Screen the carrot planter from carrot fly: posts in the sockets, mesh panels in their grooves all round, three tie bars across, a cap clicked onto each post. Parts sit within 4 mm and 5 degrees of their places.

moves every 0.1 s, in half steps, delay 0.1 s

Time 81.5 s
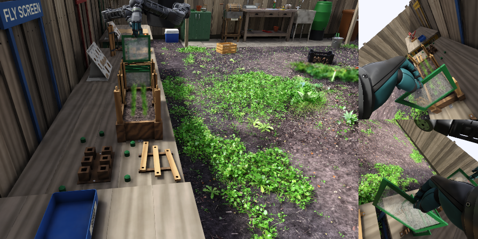C528 R421593781503600497576496435000t515540624i524554625m506553626r490542556e344559864 L433564679501600493486507599000t516457624i522444625m507445625r490458556e495544764

R531438499502458499500 L507442476
R536438487500458500500 L504472486
R541436480500458500500
R543434475500460500500
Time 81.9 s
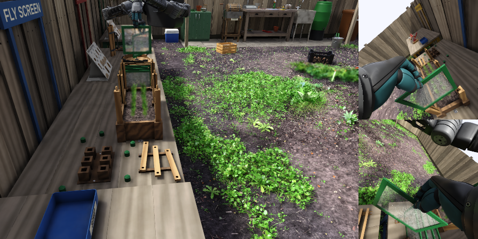C528 R428580781505600499591495459000t515540624i524554625m506553626r490542556e351555855 L434554675501600493486507599000t516457624i522444625m507445625r490457555e490537765

R542434473502460499500
R541436476499460498500 L500500500
R541436476499458498500t506546470r500501500
R541436476499460498500 L500498500501500502500
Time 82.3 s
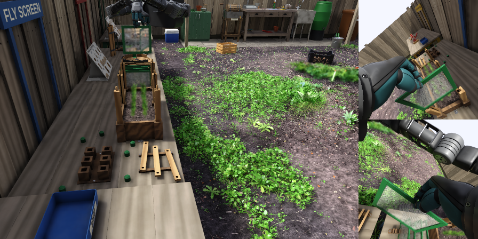C528 R437567776506600500599494487000t515540624i524554625m506553626r490542556e364549843 L434554675501600493486507599000t516457624i522444625m507445625r490457555e490537765

R540440474500462500500e577450457
R533452480500470500500e563450469
R522466486500478500500e543454484
R511482494e522470490
